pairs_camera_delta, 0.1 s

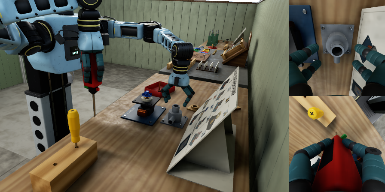R -156 -59 642, -4 91 42, -36 -40 84, 17, tips 19 -16 129, 19 17 130, -19 18 130, -19 -17 130. L 139 25 931, -5 92 39, 91 20 -36, 64, tips 19 40 123, 19 -40 124, -19 -40 124, -19 40 124. Base. Camera 1326, 5 -92 -39

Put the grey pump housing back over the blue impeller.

R: position x=+0 y=-1 z=+0 grip=-15 thumb thumb_x=-1 thumb_y=+28 thumb_z=-17 index index_x=+2 index_y=-42 index_z=-31 middle middle_x=+0 middle_y=-43 middle_z=-31 ring ring_x=+0 ring_y=+43 ring_z=-32 | L: position x=+0 y=+8 z=+3 rotation rx=-0.1 ry=+0.0 rz=-0.2 grip=-1 index index_x=+0 index_y=+0 index_z=+0 middle middle_x=+0 middle_y=+0 middle_z=+0 ring ring_x=+0 ring_y=+0 ring_z=-1 | base forward=+0 left=+0 turn_left=+0.0
